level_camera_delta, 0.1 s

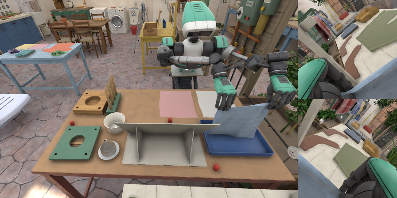R 331 445 465, 3 97 -25, 7 -26 -96, 0, tips 16 38 125, 20 51 126, 4 48 126, -12 47 121, -28 49 109. L 526 439 462, -7 97 -25, 14 26 96, 0, tips 15 -38 124, 21 -51 126, 4 -48 126, -12 -47 122, -28 -49 110. Base. Camera 696, -2 63 77, 100 3 0

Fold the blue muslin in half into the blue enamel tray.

R491469511502500500500t501516495i500491497m500495498r500500500 L492469511502500500500t501486494i499511496m500506497r500500500l500500500 B500500500
